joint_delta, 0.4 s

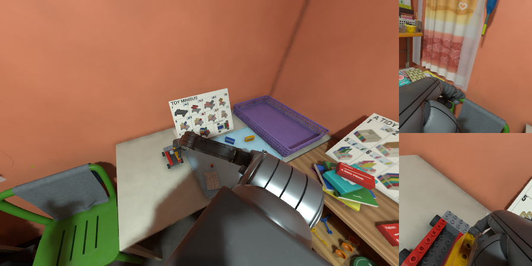R joints 3 46 -14 109 22 -64 51, 499 -335 839, 9 12 -99, 93 -36 4, 40, tips 13 6 105, 13 78 107, 5 38 53, -9 36 47, -18 35 43. L joints -23 68 56 128 89 -65 68, 427 345 1199, 35 -72 -60, -90 -43 -1, 81, tips 13 10 103, 18 -89 104, 3 -89 105, -11 -90 102, -24 -88 86. Torso joints 751. Base. Head -50 44. Camera 105 -62 1426, 47 -55 -69, -76 -65 0

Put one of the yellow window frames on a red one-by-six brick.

R499499498495498505498485t499510499i501491501m500500500r500499500l501499500 B500500500
